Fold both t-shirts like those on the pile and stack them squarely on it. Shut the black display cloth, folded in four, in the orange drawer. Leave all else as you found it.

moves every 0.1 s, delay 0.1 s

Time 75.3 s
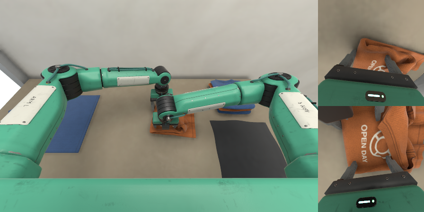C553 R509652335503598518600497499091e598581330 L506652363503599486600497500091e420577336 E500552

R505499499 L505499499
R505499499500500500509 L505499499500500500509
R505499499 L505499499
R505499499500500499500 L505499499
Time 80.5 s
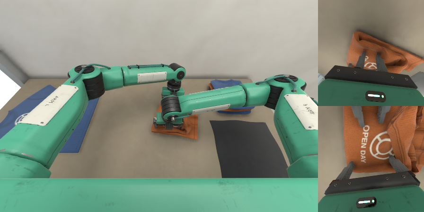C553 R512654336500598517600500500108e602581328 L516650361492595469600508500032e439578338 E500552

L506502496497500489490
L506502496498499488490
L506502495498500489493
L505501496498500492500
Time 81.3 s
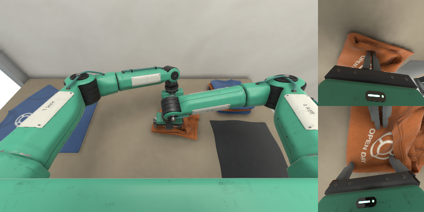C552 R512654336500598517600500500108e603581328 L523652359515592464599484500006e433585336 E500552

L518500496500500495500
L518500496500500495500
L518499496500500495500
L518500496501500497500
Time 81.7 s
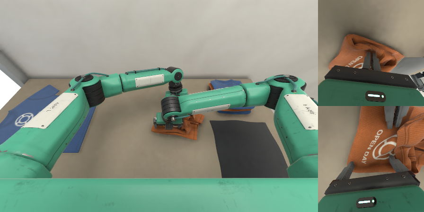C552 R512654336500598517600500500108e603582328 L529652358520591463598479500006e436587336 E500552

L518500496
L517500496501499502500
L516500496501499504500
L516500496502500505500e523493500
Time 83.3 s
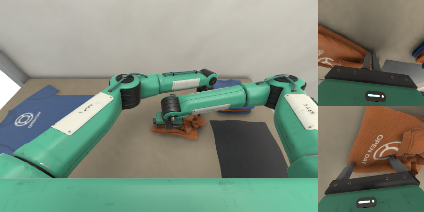C552 R512654336500598517600500500108e602581328 L555652353500595470600500500006e472582331 E500552

L500499499500500500500
hold
hold
hold
hold
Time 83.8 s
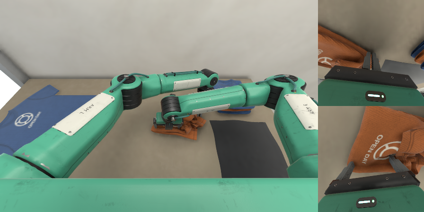C552 R512654336500598517600500500108e602581328 L556652353500596470600500500006e473582330 E500552

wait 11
R499499499 L500496501500500500504
R499495499 L501492503501500500506
R499489498 L502487505
R500483496 L502483508501500500506e507487499
R500477494 L502477512502500500500
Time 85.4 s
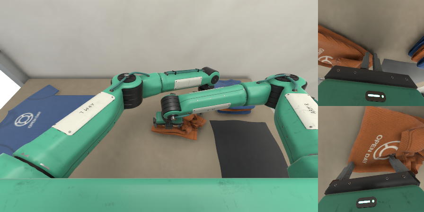C553 R512652335500598517600500500109e602580328 L557650354500596471600500500012e474581330 E500552

R500474494500500500495 L502474515503500499505
R500473493499500500496 L501474516503500499500
R501475492499500500490 L498476516502500500505
R504477491499500499500 L495477516503500500500
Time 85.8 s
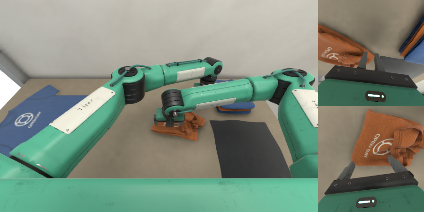C553 R512642333499599517600501500105e603575329 L558640360500597474600500500022e476574330 E500552

R506478489499500499491 L492478516503500500505
R509478488498500500500 L486478517503500500500
R511479487498500500490 L483480517503500500504
R515480486498500500500 L480480518504500500500
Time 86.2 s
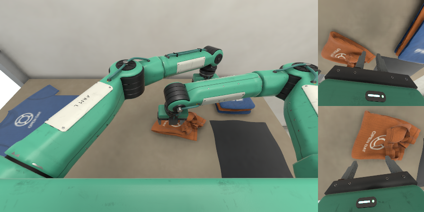C553 R515632329500599515600500500087e606570328 L555631368500597478600500500032e475569331 E500552

R517481485498500500491 L477482518503500500505e484487506
R519483483498500499500 L474483517503500500500
R520484483498500499495 L472484517503500500503
R519487485 L473487515503500500500
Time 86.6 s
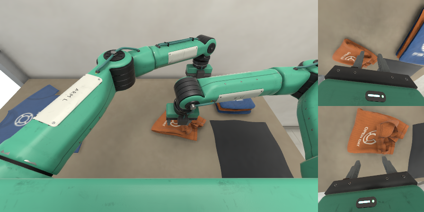C553 R522624323500599512600500500068e614566325 L546623376500598482600500500041e467563334 E500552

R516490487499500500497 L477490512502500500500
R511494490 L484493508
R507496493499500500500 L489495505501500500500
R503497496 L493498501
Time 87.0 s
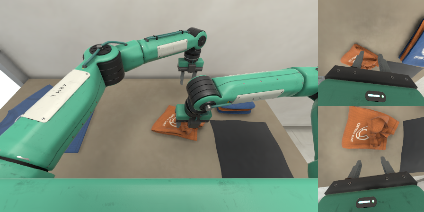C553 R529620318499599511600501500060e621563320 L537619381500599485600500500044e460561337 E500552

hold
R499499499 L499499499
hold
hold
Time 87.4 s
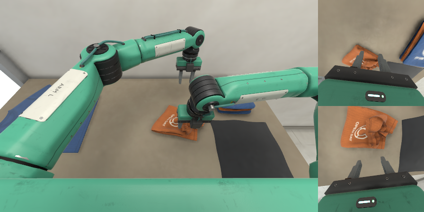C553 R530619317499599510600501500060e622563319 L535619382500599486600500500044e458560337 E500552

hold
hold
R498499499 L498499498
hold
R498499499
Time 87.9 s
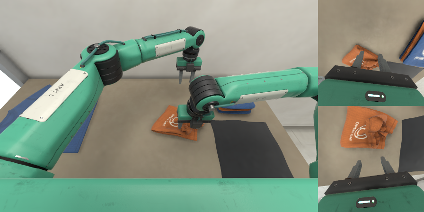C553 R530619317500599510600501500060e622563319 L535619382500599486600500500044e458560337 E500552

L498498499
hold
hold
R497500499500500498500 L496499497500500499500
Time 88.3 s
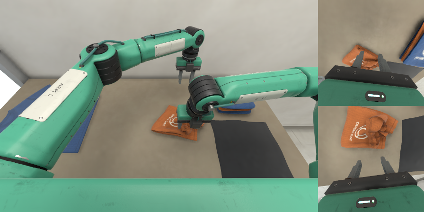C553 R530619317500599510600501500060e622563319 L535619382500599486600500500044e458560337 E500552

R494500499500500497497 L493499495500501497500
R491499499501499496500 L489500494499501495500
R489499499502499494497 L486500493499500494497e473502503
R488501500502500492500 L483501490499500493500
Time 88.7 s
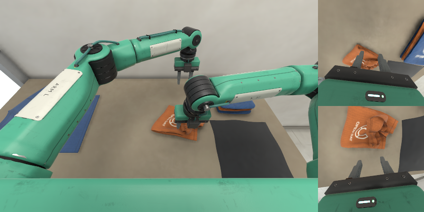C553 R528619317503599511600497500057e617562322 L533619381503599486600496499044e452561338 E500552

R487502500502500491495 L481501487498500491500
R486503501502499490500 L481504486497501489500
R487504501503499488496e462492518 L482505485497501488497
R489505502503499488500e460483515 L484506484498501488500
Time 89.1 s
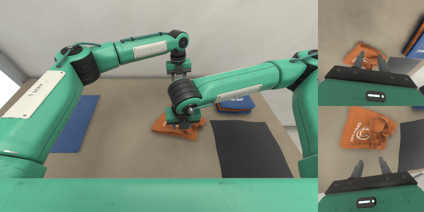C553 R523620318515598514599485501049e605561330 L526620376516597483599484499041e436564339 E500552

R491505502503500488496e463476513 L486506483498500488500
R493507502502499488500e462475510 L489508483498500488500
R494508502502499488496e463476508 L492508484497501488495
R496509503503499489500e464478505 L495510484497501488500
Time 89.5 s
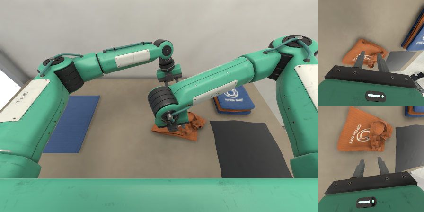C553 R520624319532593517594467501041e588553335 L521624370532593481594467499038e421572337 E500552

R499508504503500489495e466479503 L497509484498501488500
R501509503503500488500e468488503 L499510483498501488500
R501510504502499488500e468490502 L501511483498501488500
R503514505502499488500e468491501 L505514483497501488500
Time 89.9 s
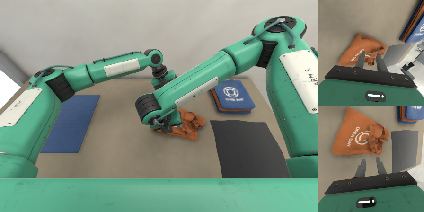C553 R519627321547586521587452500032e573544337 L519627364547585477587451499033e411581333 E500552

R506517507502499489500e471498500 L507518484497501488500
R509520508502499489500 L510521484498501489500
R510521508501499490500 L512520486499501490500
R509519507501499492500 L512517488499501492500
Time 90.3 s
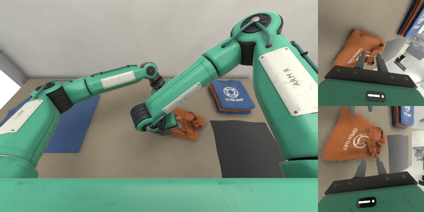C553 R522635324561576524578437500032e562544338 L522635357560575473578437500033e406592328 E500552

R508515506501499494500 L510515489499501494500
R506511504501499496500 L508511492499501496500
R505508503501499497500 L506507494499501497500
L503503497500500498500
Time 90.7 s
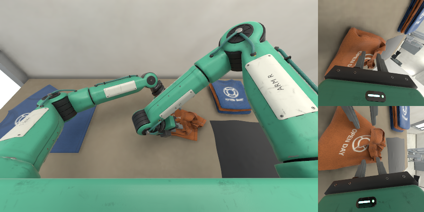C553 R525642327568569525571430500032e557549338 L526642353567569471572430500033e407600325 E500552

hold
hold
hold
hold
R501500499 L501500499
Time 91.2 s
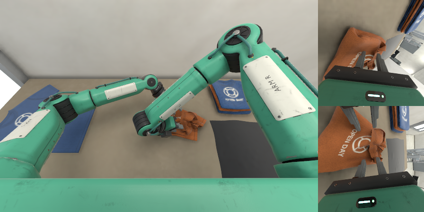C553 R525643327568568526570429500032e557549338 L526643353568567471570429500033e407601325 E500552

R502500499 L502500499
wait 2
R501499499
hold
L501499499
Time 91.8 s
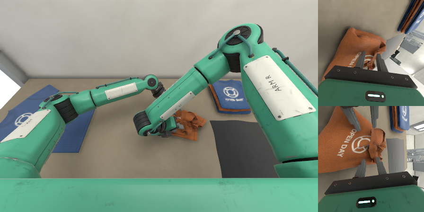C553 R526643327568568526571429500032e557549338 L527643353568567471570429500033e407602325 E500552

R502500499 L503499499
R505500500 L505500499
R508501500500501500500 L508501498
R510501500 L510502497
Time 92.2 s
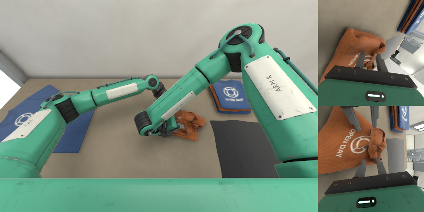C553 R527643327568568526570429500032e558549338 L528643353568567471570429500033e408602325 E500552

R511502500 L512502496e511500504
R512502501 L512502497
R512502501 L511502497
R511501500 L511502497499501500500
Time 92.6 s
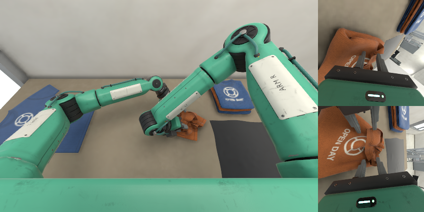C553 R531644328569568525570429500032e561549338 L532644352568567471570429500033e412602326 E500552

R509501500 L509502497
R506500500 L506501498
L503500498500500500497
L501499499500499500496
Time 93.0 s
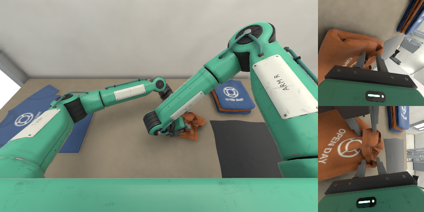C553 R535645328569568525571429500032e564549338 L536645351568567470570429500033e415603327 E500552

R500499499
L499499499501500500503
hold
hold
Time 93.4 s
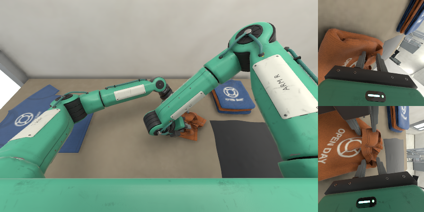C553 R535645328569568525570429500032e565549338 L536645351568567470570429500032e415603327 E500552

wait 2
R501500499500500500490 L501500499500500500490
R501500499500500500490 L501500499500500500490
R501501499500500500490 L502500499500500501492
R501500499500500500490 L502500499500500501490
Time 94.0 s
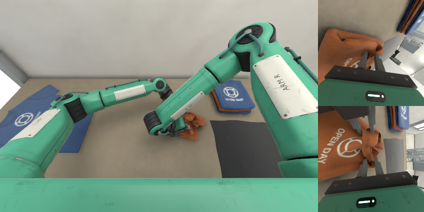C553 R535645328569568525570429500022e565549338 L536645351568567470570429500022e415603327 E500552

R502500499500500500496 L501500499500500500490
R502500499500500500494 L501500499500500500494
hold
R501500499 L501499498
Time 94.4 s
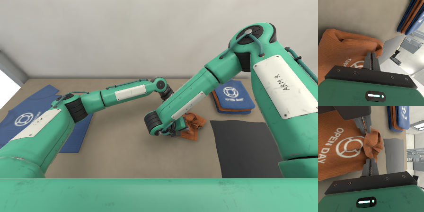C553 R535645328569568525570429500004e565549338 L537646351567568470571429500004e416603327 E500552

hold
hold
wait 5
R500497499500500502500 L501497499500500501500
R500495499500500504500 L501494499500500503500
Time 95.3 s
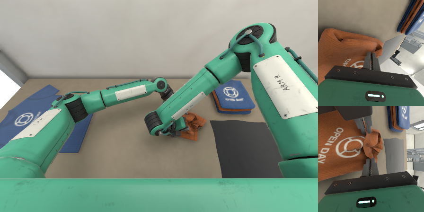C553 R536646328569568525570429500004e565549338 L537645351567568470571429500004e416603327 E500552

R500490499500500507500 L501490499500500507500
R499486498500500509500 L502486499500500510500
R499483498501500512500 L503483498501500513500e515471515
R500483497501500515500 L504482498501500515500e519468515
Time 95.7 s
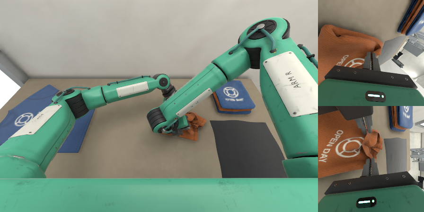C553 R535642328562574525577436500004e571545338 L537642351561573470577436500004e419598330 E500552

R501483497500500516500 L505482498500500515500e524469514
R501485497500500516500 L506485497500500516500
R501489497500500516500 L506489497500500516500
R502491496500500515500 L507490497500500516500
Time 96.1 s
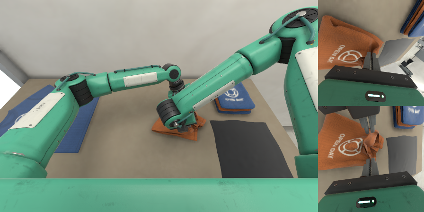C553 R535635327544586526589454500004e587539334 L539635350544585471589454500004e427584336 E500552

R504492496500500515500 L508492497500500516500
R506492496500500516500 L509492496501500515500
R508493495500500516500 L510493496501500515500
R509494495500500515500 L511493496500500516500
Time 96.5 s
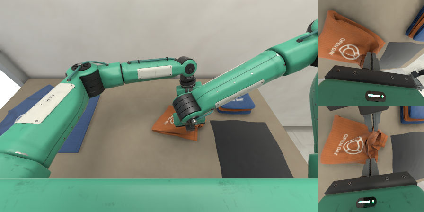C553 R537632326524594526597476499004e605538327 L543632349524593471597475500004e441576338 E500552

R508496496500500513500 L510495495500500514500
R507497497500500511500 L509497496500500511500
R504498497500500508500 L505499497500500507500
R502499497500500505500 L503498498501500505500e515495497
